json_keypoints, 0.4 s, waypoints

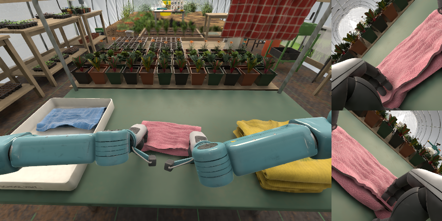R 487 -94 20, 17 0 -99, 97 -16 16, 36, tips 15 21 124, 21 72 125, 4 72 125. L 517 87 19, 15 0 -99, -98 13 -15, 36, tips 15 -21 124, 22 -72 125, 4 -72 125. Base. Head 0 40. Camera 204 0 452, 77 0 -64, 0 -100 0
{"right": {"points": [467.6, -93.5, 138.0, 460.4, -89.1, 15.1, 514.6, -98.2, 24.2], "thumb": [15.2, 21.2, 124.3], "index": [21.0, 71.9, 125.2], "middle": [4.2, 72.0, 125.2]}, "left": {"points": [499.6, 87.1, 138.1, 489.8, 90.9, 15.4, 544.6, 83.9, 23.5], "thumb": [15.0, -21.2, 124.3], "index": [21.6, -72.1, 125.3], "middle": [3.8, -72.1, 125.1]}, "base": [0.0, 0.0, 0.000], "head": [0.000, 0.699]}

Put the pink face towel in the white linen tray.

{"right": {"points": [468.3, -93.4, 136.9, 467.0, -89.8, 14.7, 511.9, -97.3, 22.7], "thumb": [15.2, 26.2, 124.3], "index": [21.0, 67.1, 125.4], "middle": [4.2, 67.1, 125.2]}, "left": {"points": [500.6, 86.9, 136.1, 496.6, 90.1, 14.0, 541.9, 84.3, 21.1], "thumb": [15.0, -26.2, 124.3], "index": [20.8, -67.2, 125.3], "middle": [3.9, -67.1, 125.4]}, "base": [0.2, 0.0, 0.000]}
